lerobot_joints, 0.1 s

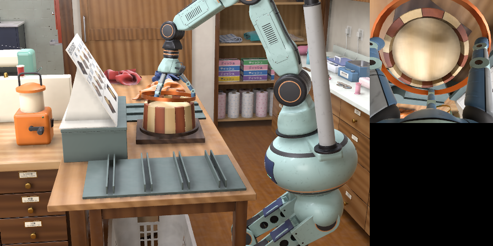R joints 23 9 105 14 56 -31, 414 -137 154, 7 11 -99, 100 1 7, 142, tips 0 -97 136, 82 47 142, -82 47 141. Torso joints 180. Base. Camera 366 1737 633, -1 -95 -30, -100 1 0
{"j1.pos": 22.8, "j2.pos": 8.8, "j3.pos": 105.0, "j4.pos": 14.2, "j5.pos": 55.8, "j6.pos": -31.4, "grip.pos": 100, "thumb_x.pos": 0.0, "thumb_y.pos": -96.5, "thumb_z.pos": 136.3, "index_x.pos": 81.8, "index_y.pos": 47.2, "index_z.pos": 141.7, "middle_x.pos": -82.4, "middle_y.pos": 47.5, "middle_z.pos": 141.3, "t1.pos": 180.0, "forward.pos": 0.0, "left.pos": 0.0, "turn_left.pos": 0.0}

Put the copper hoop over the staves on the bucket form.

{"j1.pos": 22.8, "j2.pos": 9.0, "j3.pos": 105.3, "j4.pos": 14.3, "j5.pos": 55.4, "j6.pos": -31.6, "grip.pos": 100, "thumb_x.pos": 0.0, "thumb_y.pos": -111.6, "thumb_z.pos": 125.7, "index_x.pos": 95.8, "index_y.pos": 55.2, "index_z.pos": 119.7, "middle_x.pos": -96.2, "middle_y.pos": 56.4, "middle_z.pos": 118.5, "t1.pos": 180.0, "forward.pos": -0.1, "left.pos": 0.2, "turn_left.pos": 0.0}
